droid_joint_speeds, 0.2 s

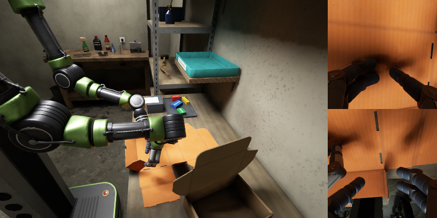R joints -2 18 68 41 -103 100, 489 -138 83, -35 -1 -94, 5 -100 0, 49, tips 0 -36 145, 12 30 147, -12 29 146. L joints -20 7 70 54 -56 83, 514 -33 21, 23 -20 -95, 0 -98 21, 17, tips 0 20 146, 12 -17 147, -12 -11 143. Torso joints 816. Base. Camera 470 -558 599, 16 82 -55, 98 -18 1

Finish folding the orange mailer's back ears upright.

[0.06, -0.17, 0.49, -0.13, 0.28, 0.46, 0.65, 0.000, 0.015, 0.000, 0.000, 0.000, 0.000, 0.000, 0.000, 0.000, 0.00, 0.01, -0.01, 0.00, 0.00, -0.01, 0.69, 0.000, -0.010, 0.000, 0.000, 0.006, 0.002, 0.000, 0.000, 0.000, 0.000, 0.000, 0.000, 0.00]
